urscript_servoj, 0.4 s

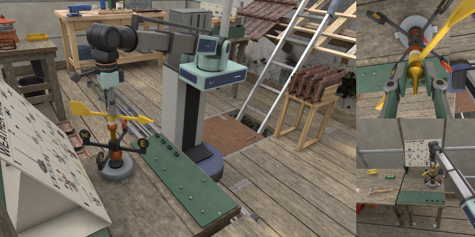R joints 66 102 183 183 0 -102 31, 384 -736 1029, 0 0 -100, -99 12 0, 25. Torso joints 591. Base. Camera 1090 -981 1424, -69 51 -51, 57 82 5
servoj([1.1456, 1.7850, 0.183, 0.183, 0.0018, -1.7816, 0.5439])
rq_move(189)
set_torso([0.591])
set_base([0.000, 0.000, 0.0000])

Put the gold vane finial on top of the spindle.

servoj([1.1444, 1.7848, 0.183, 0.183, -0.0023, -1.7819, 1.6842])
rq_move(215)
